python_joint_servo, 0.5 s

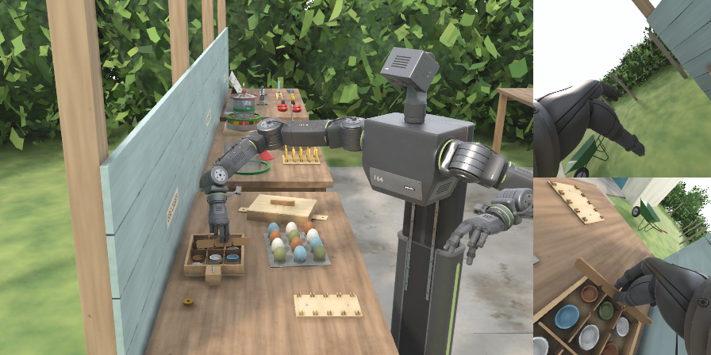R joints 78 70 -98 82 123 -50 -65, 507 -372 115, -2 -2 -100, 50 87 -3, 0, tips 12 34 105, 20 46 106, 5 45 106, -8 34 50, -18 34 46. L joints 125 122 -116 136 61 -36 20, 420 400 322, 57 -5 -82, -81 8 -57, 81, tips 13 11 103, 20 -89 104, 5 -90 105, -8 -34 56, -18 -32 50. Torso joints 785. Base. Camera 1494 976 882, -62 -72 -32, -76 65 0
right.servo_j([1.366, 1.224, -1.717, 1.434, 2.139, -0.874, -1.132])
right.gripper.move(0.000)
right.move_thumb(0.012, 0.034, 0.105)
right.move_index(0.020, 0.046, 0.106)
right.move_middle(0.005, 0.045, 0.106)
right.move_ring(-0.008, 0.034, 0.050)
right.move_little(-0.018, 0.034, 0.046)
left.servo_j([2.179, 2.126, -2.017, 2.379, 1.072, -0.626, 0.349])
left.gripper.move(0.081)
left.move_thumb(0.013, 0.011, 0.103)
left.move_index(0.020, -0.089, 0.104)
left.move_middle(0.005, -0.090, 0.105)
left.move_ring(-0.008, -0.034, 0.056)
left.move_little(-0.018, -0.032, 0.050)
torso.move(0.785)
base.move(0.000, 0.000, 0.000)

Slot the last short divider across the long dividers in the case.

right.servo_j([1.256, 1.204, -1.697, 1.298, 2.195, -0.775, -1.165])
right.move_thumb(0.013, 0.042, 0.102)
right.move_index(0.019, 0.043, 0.105)
right.move_middle(0.005, 0.041, 0.104)
left.move_thumb(0.013, 0.010, 0.103)
left.move_middle(0.006, -0.090, 0.105)
left.move_little(-0.017, -0.032, 0.051)
